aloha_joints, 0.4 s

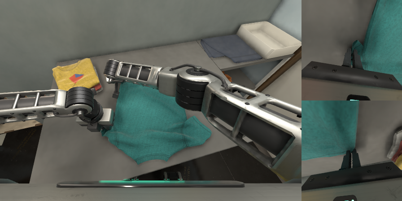R joints 64 -20 -92 38 -142 57 -115, 560 146 797, 54 8 -83, -15 99 0, 6. L joints 56 55 -91 127 -126 79 76, 305 184 797, 6 0 -100, 0 -100 0, 6. Torso joints 418. Base. Head 0 56. Camera 110 0 1279, 56 0 -83, 0 -100 0
[0.984, 0.953, -1.587, 2.214, -2.203, 1.374, 1.332, 0.06, 1.120, -0.344, -1.613, 0.661, -2.471, 1.002, -2.002, 0.05, 0.418, 0.000, 0.000, 0.000, -0.001, 0.980]

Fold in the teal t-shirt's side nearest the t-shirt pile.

[0.981, 0.938, -1.588, 2.208, -2.207, 1.380, 1.340, 0.07, 1.117, -0.333, -1.613, 0.666, -2.468, 1.000, -1.999, 0.00, 0.417, 0.000, 0.000, 0.000, -0.001, 0.978]
